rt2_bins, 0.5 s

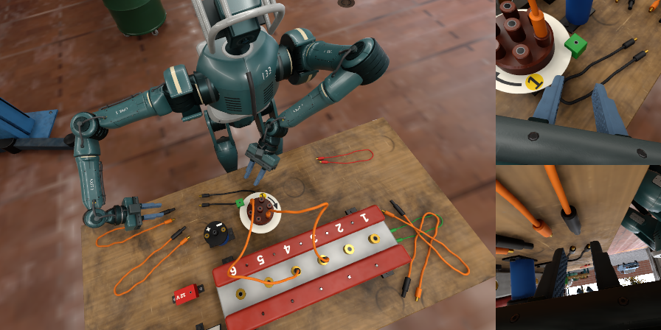R 312 -460 854, -1 77 -64, -100 -2 0, 30. L 349 -86 928, 39 -59 -71, -86 -50 -6, 35. Base. Camera 662 -157 1711, -43 9 -90, 34 94 -7

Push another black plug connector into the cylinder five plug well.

0 128 128 123 128 128 128 187 128 128 128 128 128 128 173 128 128 128
